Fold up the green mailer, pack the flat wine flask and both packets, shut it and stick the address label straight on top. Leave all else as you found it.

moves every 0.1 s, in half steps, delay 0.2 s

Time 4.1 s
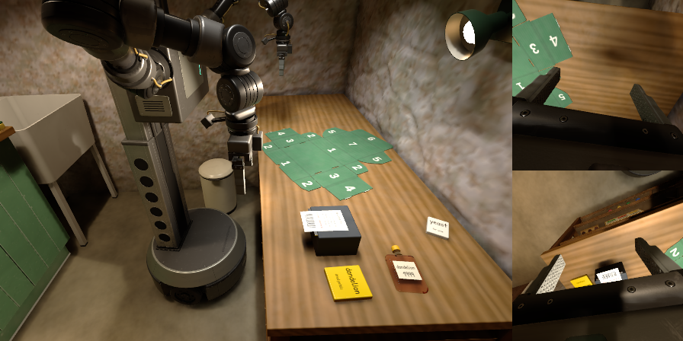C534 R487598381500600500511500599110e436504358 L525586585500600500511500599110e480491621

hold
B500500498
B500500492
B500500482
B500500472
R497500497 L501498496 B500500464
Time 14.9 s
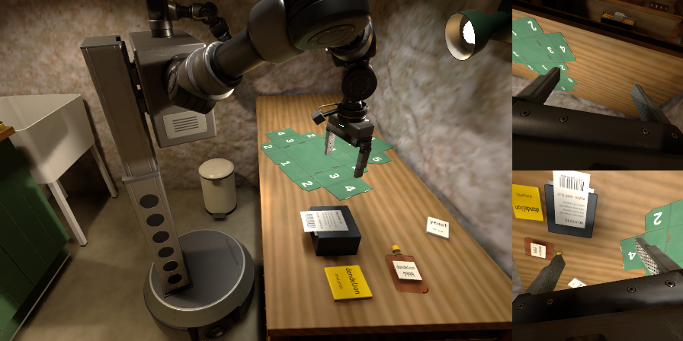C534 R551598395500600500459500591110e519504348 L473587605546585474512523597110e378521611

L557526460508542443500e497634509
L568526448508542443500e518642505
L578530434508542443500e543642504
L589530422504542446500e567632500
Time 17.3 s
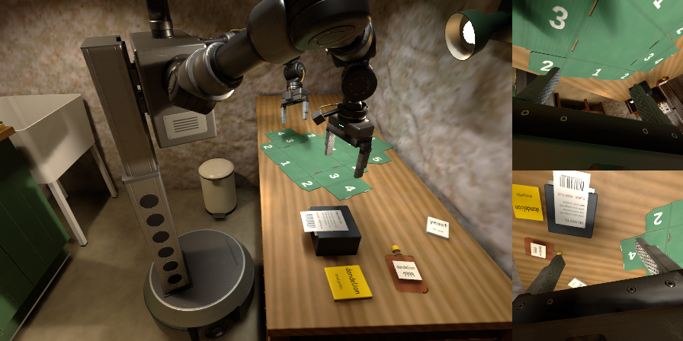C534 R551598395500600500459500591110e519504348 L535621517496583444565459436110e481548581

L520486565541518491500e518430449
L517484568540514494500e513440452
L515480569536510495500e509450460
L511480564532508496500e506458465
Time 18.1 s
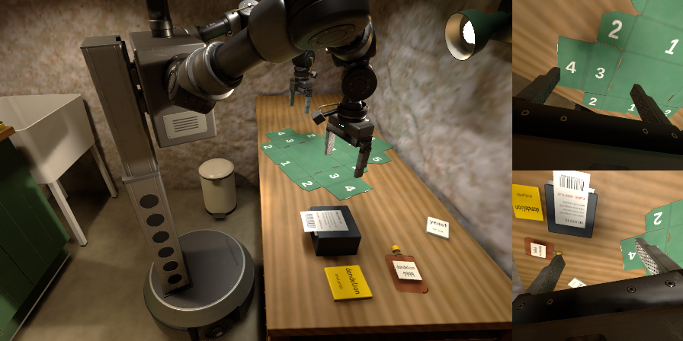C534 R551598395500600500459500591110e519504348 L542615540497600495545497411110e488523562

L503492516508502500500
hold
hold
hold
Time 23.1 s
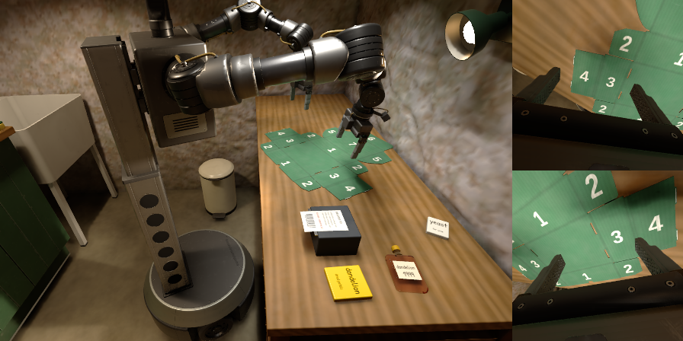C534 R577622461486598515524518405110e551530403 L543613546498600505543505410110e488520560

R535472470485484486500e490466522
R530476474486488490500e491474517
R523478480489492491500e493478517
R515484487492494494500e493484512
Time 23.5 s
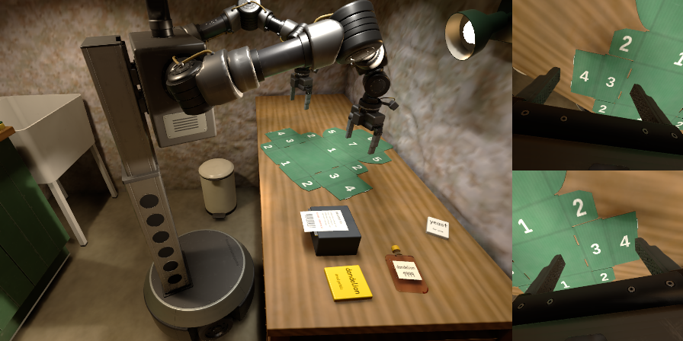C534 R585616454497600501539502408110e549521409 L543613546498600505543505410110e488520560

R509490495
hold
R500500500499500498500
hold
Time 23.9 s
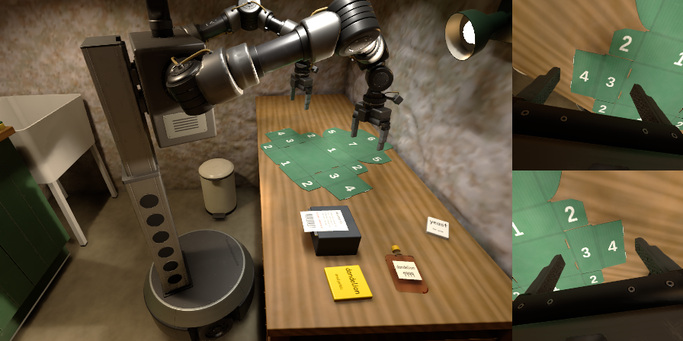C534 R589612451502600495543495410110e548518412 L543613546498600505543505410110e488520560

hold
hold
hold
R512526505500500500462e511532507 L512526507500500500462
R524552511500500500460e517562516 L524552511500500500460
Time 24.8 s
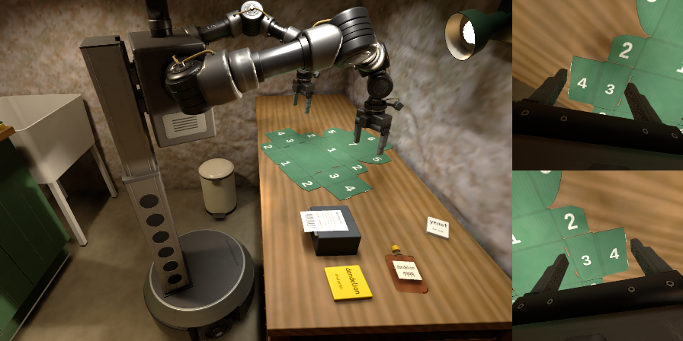C534 R593621453502600495543495410090e550528415 L546621548497600505543505410083e491527557

R515560508499500498460 L515560508499500498460
R510558505500500500460 L512560505499500498460e509558489
R507558502500500500467 L506558505e504554493
R502552501e500548506 L502554501e505548488
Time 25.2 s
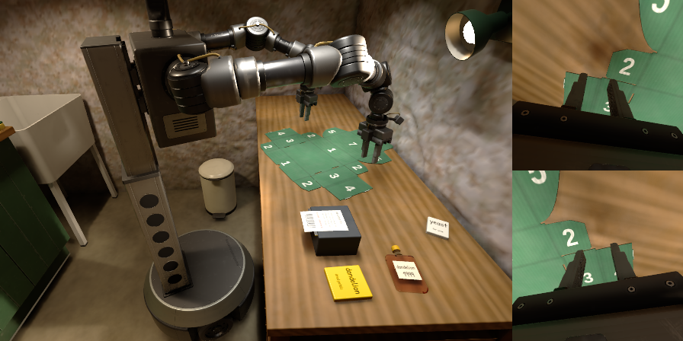C534 R597634455502600495543495410033e552541421 L551634550497600504543505410025e495540554

R500534500e501538502 L500532500
hold
L500498500
hold
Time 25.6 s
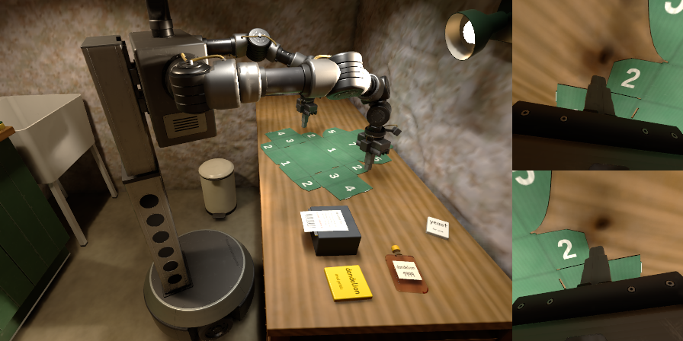C534 R598644455501600495543495410000e552550423 L552644551497600504543505410000e496549552

hold
hold
R501520502 L503520495
R501536502 L504538493502500499500e504540480
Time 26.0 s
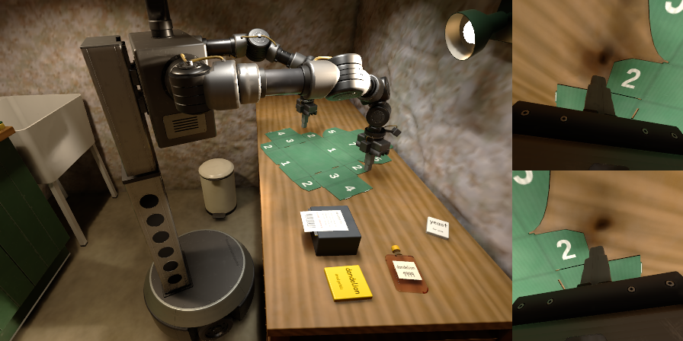C534 R598644455502600495543495410000e552550423 L552644551498600504543505410000e496549552

R498542501 L502544493e504548480
R502528499 L502530499e503530489
R500516500 L498516501
hold
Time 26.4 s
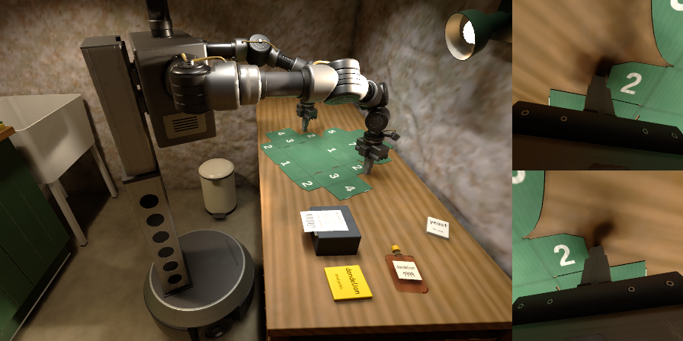C534 R598649455502600495543495410000e551554425 L552649550498600505543505410000e496555549

R500510500500500500500
hold
hold
R501510502 L498510501
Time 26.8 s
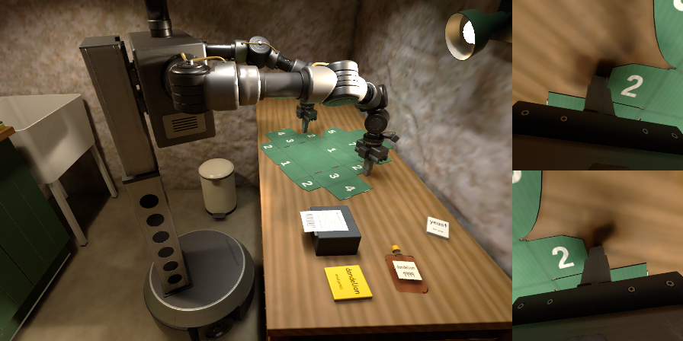C534 R598650455502600496543495410000e551555425 L552650550499600505543505410000e496556549

R500510500
R499508504 L499508498
R497504509 L502504493
R493502512 L505504488
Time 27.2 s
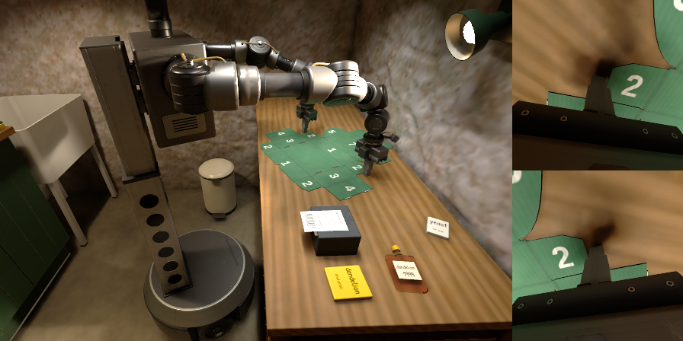C534 R598650455502600496543495410000e551555425 L552650550499600505543505410000e496556549

R493502517 L505502484
R493500512 L505502488
R497498509 L504500493
R497494509 L505494494
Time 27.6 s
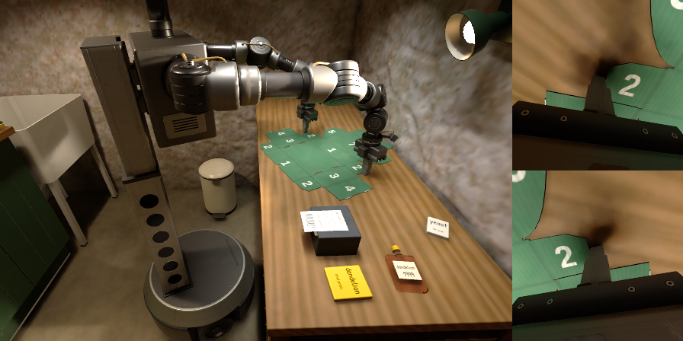C534 R597650456502600495543494410000e551554426 L553650548498600505543506410000e497556547

R499486509 L504488493
R497476509 L503478491
R493468511 L503468489
R490462516500498500500 L505462484501500502500
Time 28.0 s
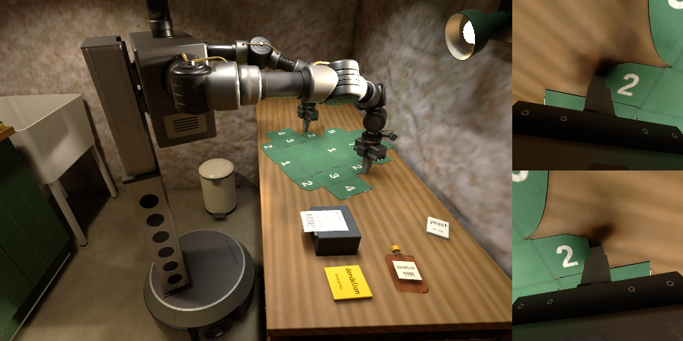C534 R597649457503600495543494410000e551554426 L553649548497600506544507410000e497556547

R489460520495498497500 L509460481506500505500
R489458524490498495500 L511460476508500506500
R488462529491500497500 L514462471507500504500
R493476519502500501500 L507478481498502499500
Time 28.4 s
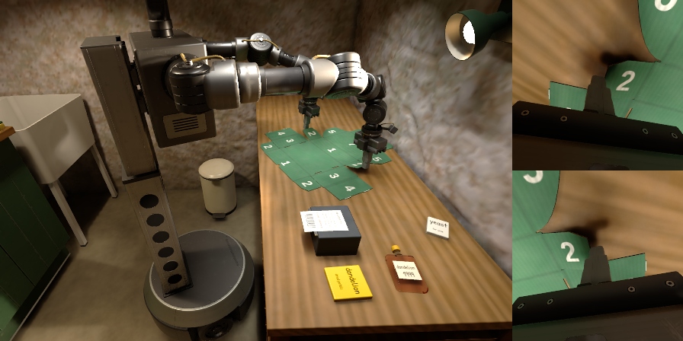C534 R596642458504600493543492410000e551549426 L554643547496600508544509411000e498552543

R503498495519500509500 L495500506483502491500
R513526473534500517500 L488526529466500483500
R517546468542500521500 L490542535456500480500
R512552478541500519500 L491550524458500479500
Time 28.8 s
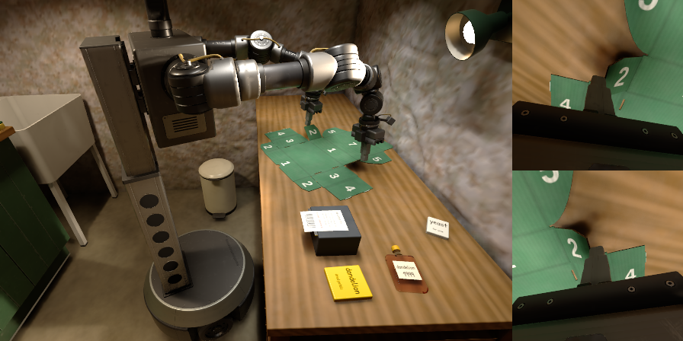C534 R595637461504600493543492410000e551545427 L554638544496600508543509410000e498549543

R505548488536500516500 L493548511463500482500
R499534502529500514500 L501534496470500484500
R493518517524500511500 L507516483476500489500
R489494524522500510500 L512492478478500490500
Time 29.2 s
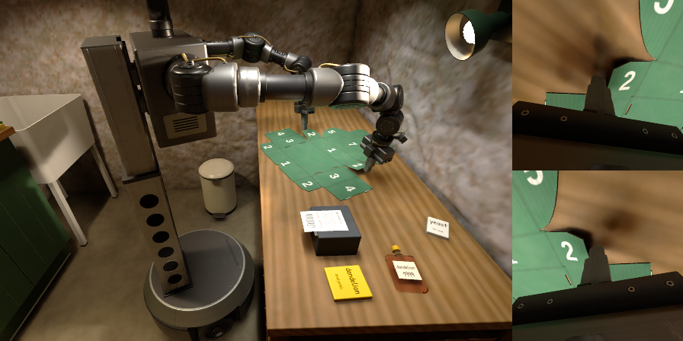C534 R598646456491598519542521412000e553554413 L553647549509598481542479412000e489555569

R489470520521500508500 L510470478478500490500
R488454522517500507500 L509454476483500491500
R483448534510500505500 L515448466
R478452544 L520452456
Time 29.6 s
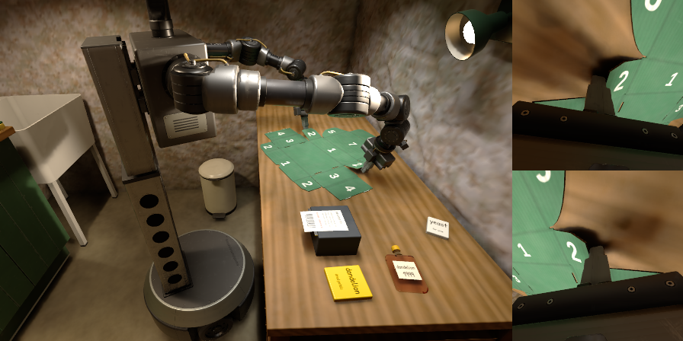C534 R596646459484592534540538417000e553558410 L554647546516593466540462417000e485558575

R475462549 L524462449
R473476554 L527476444
R473486561498500499500 L528488441502500501500
R471502561 L527502439
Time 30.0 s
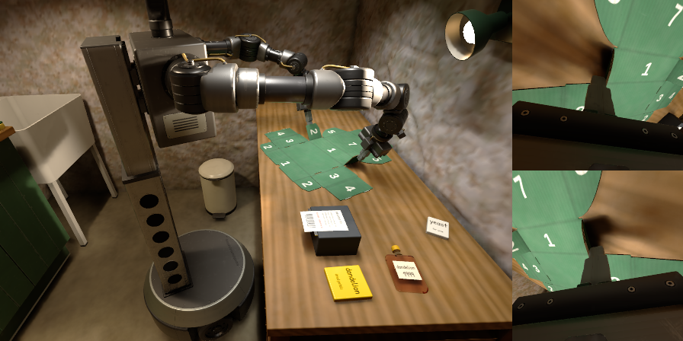C534 R592637467482591538539543418000e553553409 L558638538518591462539458418000e486554574

R471514561500500500500 L529514439500500500500
R471528557502500501500 L527528444498500499500
R474536552 L526538448
R481540541 L519540461
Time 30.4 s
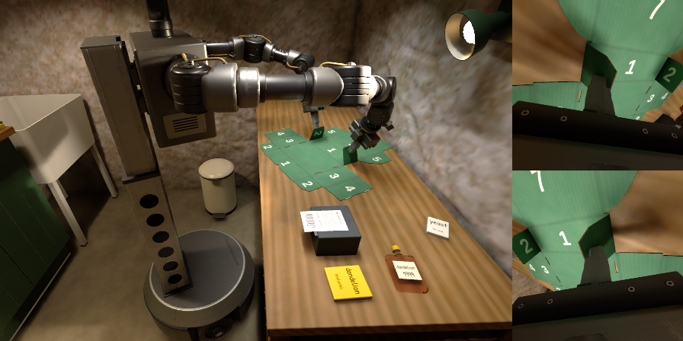C534 R587637479482591537540541418000e553553414 L563637526518591463540459418000e492555563

R487536527 L512536471
R492528515 L508526485
R494518508 L504518493
R502490493498500499500 L496490507502500501500
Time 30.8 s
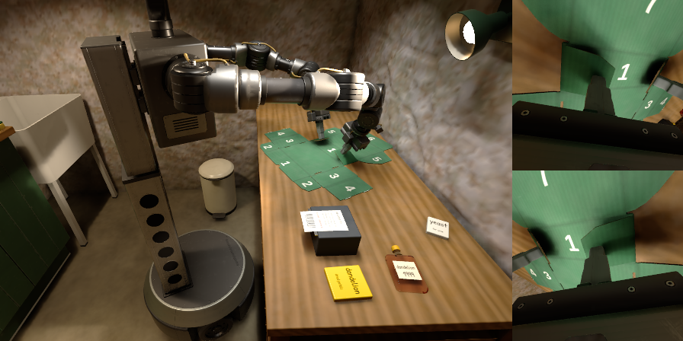C534 R583644487482591538539542418000e552558420 L568644518518591462539458418000e495560552

R514452471495500497500 L485450527505500503500
R523422447490500495500 L474422552510500505500
R525418432483500493500 L463418564517500507500
R513436421478500490500 L445436561522500510500
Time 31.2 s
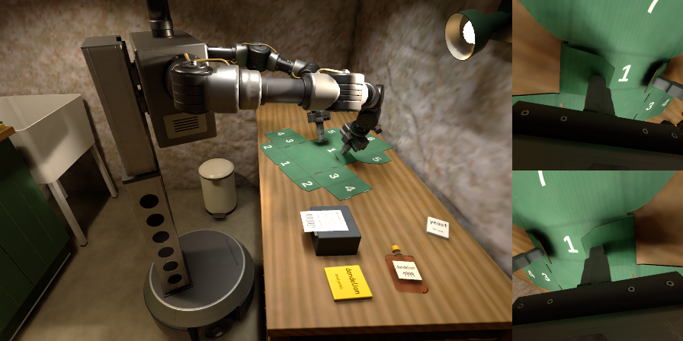C534 R583642486482591537540541418000e552557419 L567643519517592464540460417000e495559553

R492464413478500488500 L427462550522500512500
R463494407478500490500 L404492529522500512500
R433516410479500492500e498484413 L387516506520500511500
R414530411481500491500 L373530489519500509500
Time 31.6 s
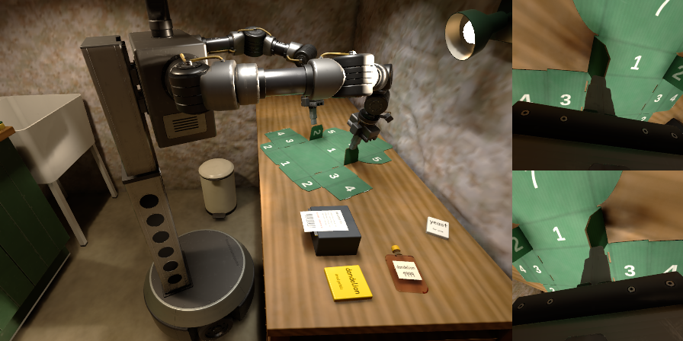C534 R586630471489596525542527413000e553545410 L557630531512596476542473413000e491546564

R406534412481500491500 L372536485517500509500
R405538410481500493500 L370538486518500511500
R406536412481500493500 L372538485518500511500e495502510
R406536412483498493500 L373538482518500511500e504492493
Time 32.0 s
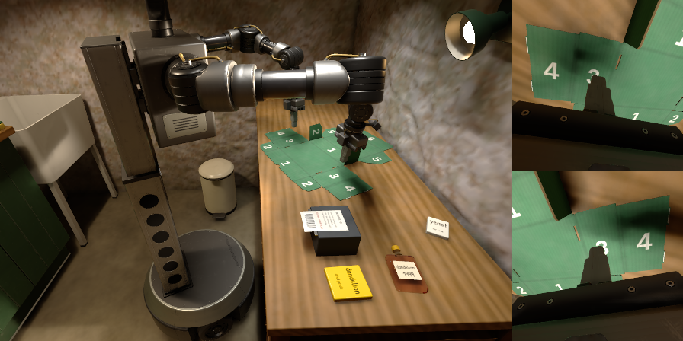C534 R571634453496599512543512410000e552544392 L534634530506599489543487411000e486546575

R406536412483498493500 L371538483518500511500e511494482
R424528429486500494500 L397528486515500508500e514498477
R459514462 L443514492e509498483
hold
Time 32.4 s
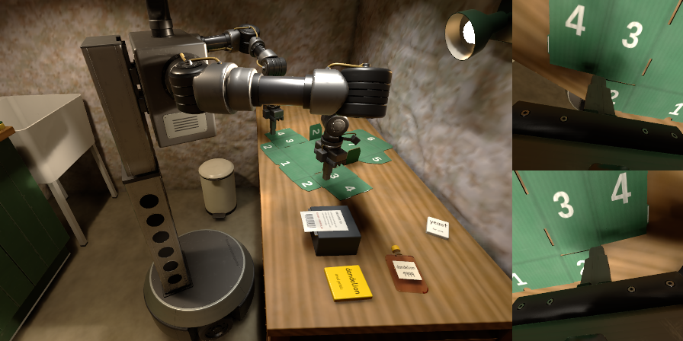C534 R553642435501600500544499410000e550547381 L509642527500600501544501410000e486546575

hold
hold
hold
hold
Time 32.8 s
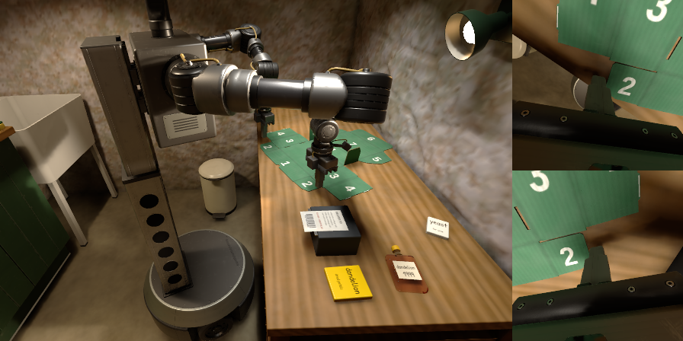C534 R548644430503600496543495410000e549548379 L502644526498600505544505410000e487546573

hold
L500500500
hold
hold
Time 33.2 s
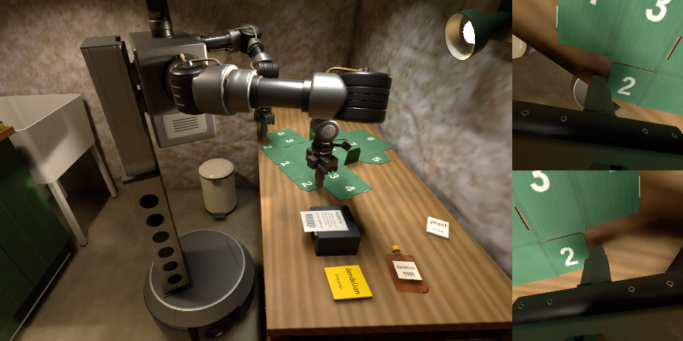C534 R548643430503600496543495410000e549548379 L502644526498600505544505410000e487546573

R498518499498498501500 L497518497
R496534499 L496536493
R496538501 L496540495
R499526502 L501526496
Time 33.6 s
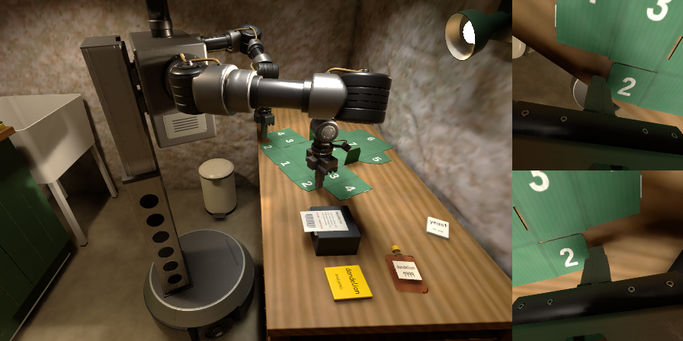C534 R547646430502600495544495410000e549548380 L501646525498600505544505410000e487547573

R497514505 L503512495
R494504508500500500500 L503504491
R493502512 L505502488
R493502512 L505500490
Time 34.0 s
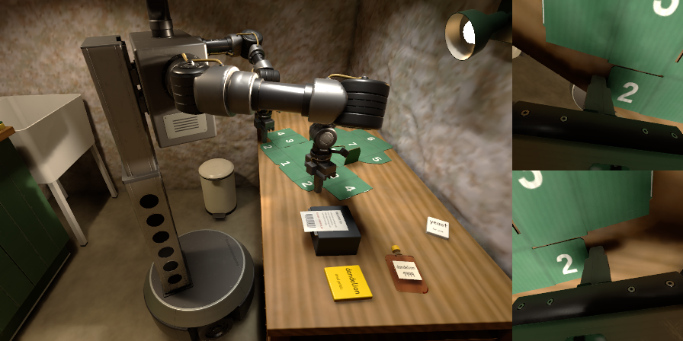C534 R547650431503600495544494410000e550552381 L501650524498600505544505410000e488551571

R497500509 L504498493
R496496507 L504496493498500501500
R496490507e501488504 L504490493
R497482509 L504482493
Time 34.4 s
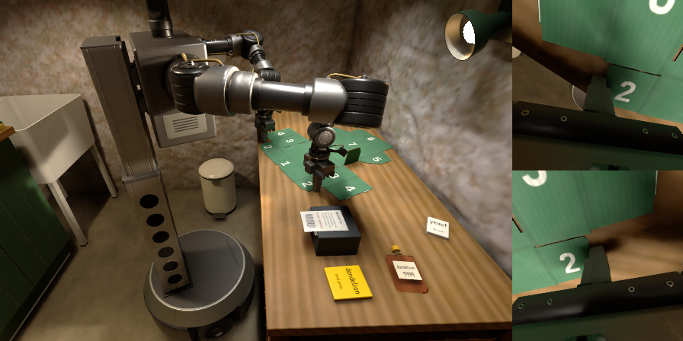C534 R546650432503600494544494410000e550552383 L502650523497600506544506410000e488552570

R497472511 L503472491
R494464514502500501500 L504464486
R493460517498500499500e506460525 L507460481502500501500e513450473
R489460520493500496500e509448550 L510458478507500504500e521438447
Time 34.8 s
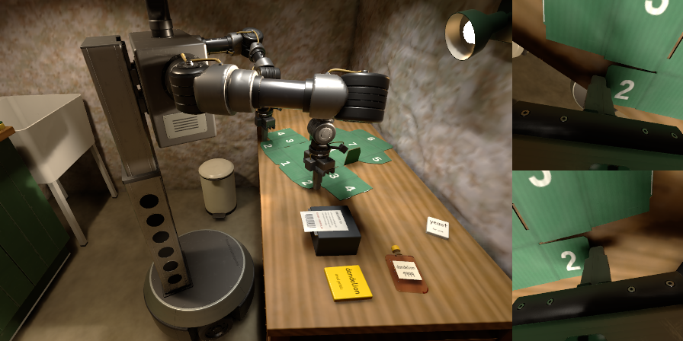C534 R546646433503600494544493410000e551550384 L502647523497600506544507410000e488549570

R487460527491500497500 L515458473510500505500
R487466527 L513466473e513476467
R498486507510500505500e494504468 L505488494490500495500e487506531
R509510483527500513500e480528393 L491512519473500485500e453526600
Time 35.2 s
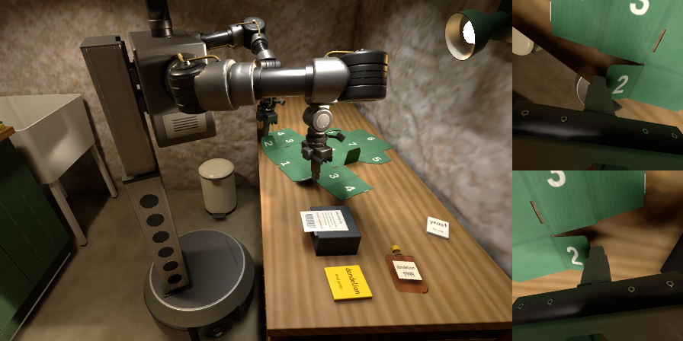C534 R545638436505599488543487411000e552541391 L504638520494599512543514411000e492539562

R515538468539500519500e464548350 L485536532461500481500
R513550469544500520500 L484550530456500480500
R507552481539500517500 L491552517461500481500
R503542495534500515500 L497542505468500483500
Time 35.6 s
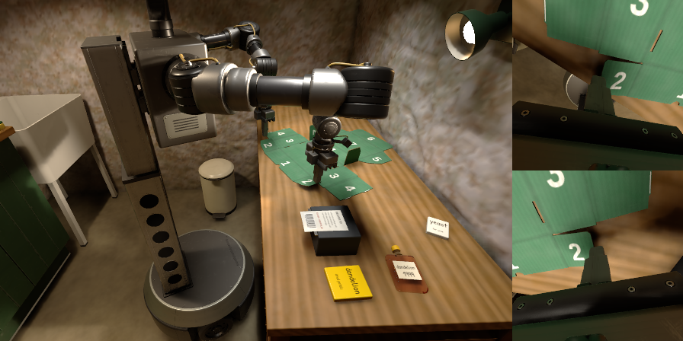C534 R546642433496600506544507410000e549545377 L502642523503600493544493410000e485543576

R495524512526500511500 L505524490475500487500
R491506519522500510500 L511506480478500490500
R489480524522500510500 L513480475478500490500
R490462522520500511500 L510462478480500489500
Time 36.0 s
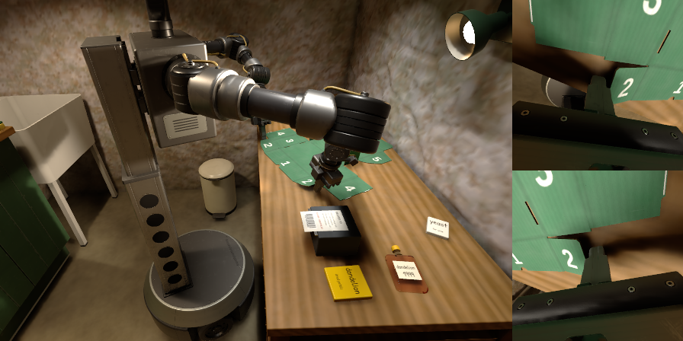C534 R546649433487595527542530414000e542554361 L502649523513595473542470414000e471557593

R484450530514500506500 L514450471485500492500
R481450539 L517450461
R477458549 L523456451
R477466553 L525466446e547470456
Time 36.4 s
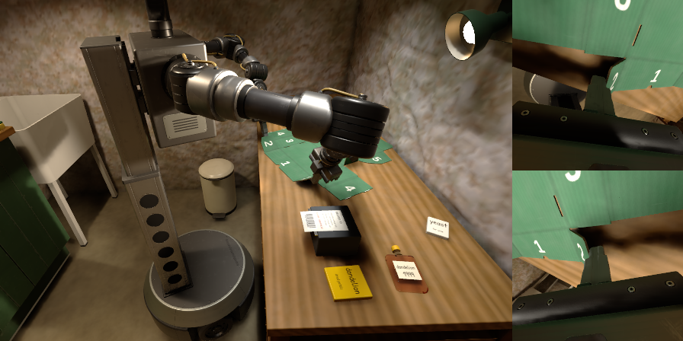C534 R544641437482591537540542418000e540553357 L504642518518591462540458418000e466557597

R471480557498500501500 L528482441502500501500
R471494561498500499500 L530494441
R471510561500500500500e529506560 L529510439
R470520559502500501500 L530520441498500499500
